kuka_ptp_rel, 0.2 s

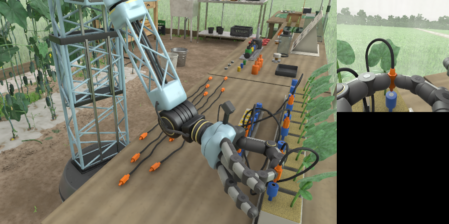R joints 30 89 23 73 -31 -60 80, 1025 -171 146, 100 3 -5, 3 -100 0, 5, tips 0 -16 158, 30 96 176, 0 12 161, -30 96 176. Torso joints 755. Base. Camera 1195 -618 495, -66 60 -45, 67 74 1

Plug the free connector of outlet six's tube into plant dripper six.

PTP_REL {A1 -0.05, A2 0.55, A3 -0.09, A4 -0.60, A5 -0.23, A6 -0.01, A7 0.18}
GRIP(0.0)
